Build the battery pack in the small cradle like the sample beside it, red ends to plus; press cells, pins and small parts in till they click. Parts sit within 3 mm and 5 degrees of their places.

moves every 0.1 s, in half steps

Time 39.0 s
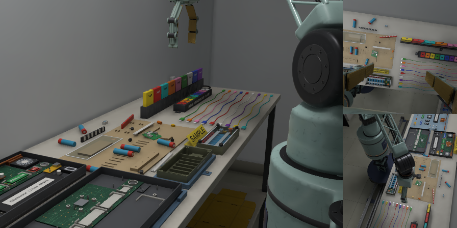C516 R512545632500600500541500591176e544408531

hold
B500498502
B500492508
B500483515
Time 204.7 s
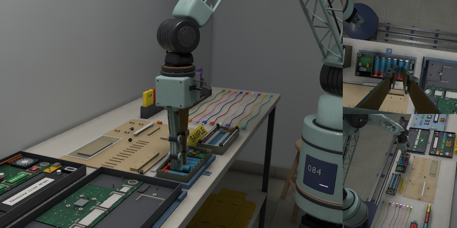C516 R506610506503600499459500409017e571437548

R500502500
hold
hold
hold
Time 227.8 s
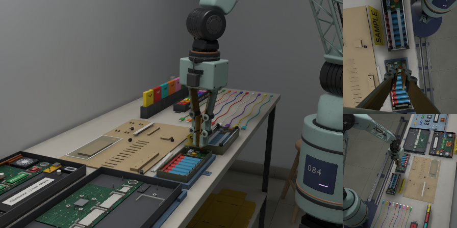C516 R523603535500600501577501436010e586424564

R499512499
R500510500500498500500
R500506500
R500504500
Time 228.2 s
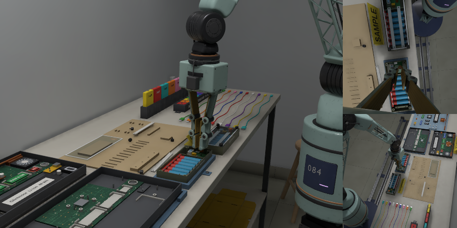C516 R523605535500600501577501436010e585424564

R500504500
hold
R500502500
hold
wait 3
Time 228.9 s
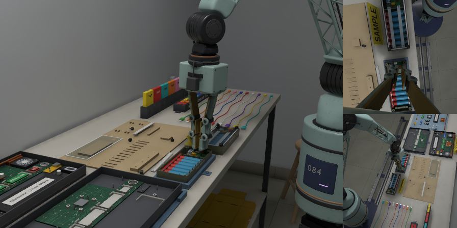C516 R523606535500600501577501436010e584425563

R500504500
R499510501
R499512501
R500508500
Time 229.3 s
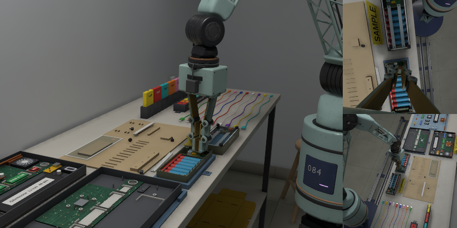C516 R523608535500600501577500436010e583426563

R500504500
hold
hold
hold
R500506500
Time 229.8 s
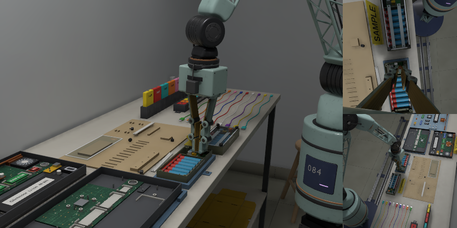C516 R523608535500600501577501436010e582426563

R500510500
R500512500
R500516500
hold
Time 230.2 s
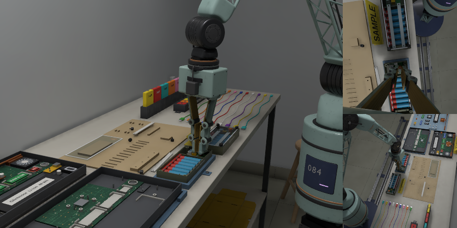C516 R523609535500600501577501436010e582426562

hold
R500514500
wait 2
R500508500
R500504500499500501510
R500502500500500500506
